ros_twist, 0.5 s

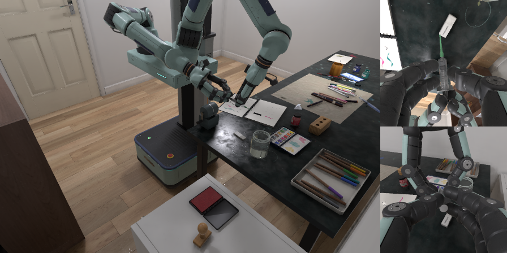R 174 601 944, -34 85 -40, 94 33 -8, 0, tips 0 -10 177, 15 9 177, -15 13 178. L 147 652 925, 18 -30 -94, 89 45 3, 11, tips 0 17 177, 15 -17 178, -15 -17 178. Camera 883 1191 1443, -52 -61 -59, -76 65 -1

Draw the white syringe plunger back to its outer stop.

right_twist: {linear: {x: 0.000, y: 0.000, z: 0.000}, angular: {x: 0.00, y: 0.00, z: 0.00}}
right_gripper: {position: 0.000}
right_thumb: {thumb_x: 0.000, thumb_y: 0.002, thumb_z: -0.001}
right_index: {index_x: 0.000, index_y: 0.000, index_z: 0.000}
right_middle: {middle_x: 0.000, middle_y: 0.000, middle_z: 0.000}
left_twist: {linear: {x: 0.000, y: 0.000, z: -0.001}, angular: {x: 0.00, y: 0.00, z: 0.00}}
left_gripper: {position: 0.000}
left_thumb: {thumb_x: 0.000, thumb_y: -0.031, thumb_z: -0.015}
left_index: {index_x: 0.000, index_y: 0.021, index_z: -0.009}
left_middle: {middle_x: 0.000, middle_y: 0.021, middle_z: -0.008}
